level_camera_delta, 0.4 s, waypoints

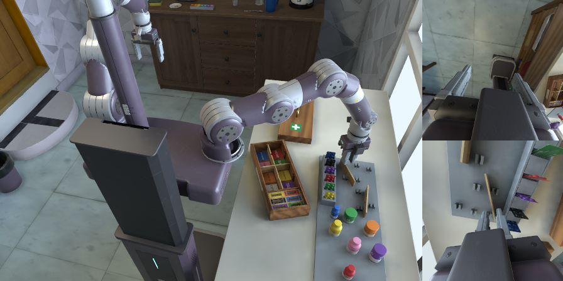R 464 969 800, -1 100 0, -99 -1 -14, 19. L -310 707 1197, 0 100 0, 96 0 -28, 94. Base. Camera 1045, -5 72 69, 100 7 0

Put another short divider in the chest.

R499540500500501500500 L500500500500500500500 B500500500
